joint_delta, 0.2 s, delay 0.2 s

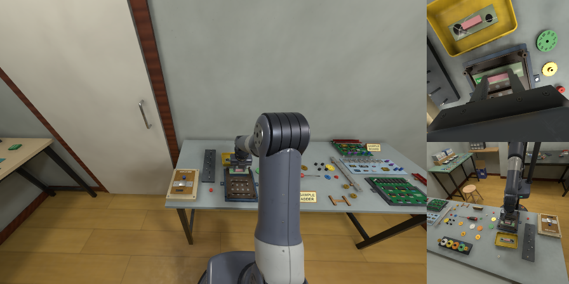R joints -3 42 86 -4 45 6, 554 14 859, 11 -4 -99, -2 -100 4, 43. Torso joints 469. Base. Camera 27 155 1505, 77 1 -64, 2 -100 0

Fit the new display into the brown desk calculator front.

R503500501501498497493 B500500500
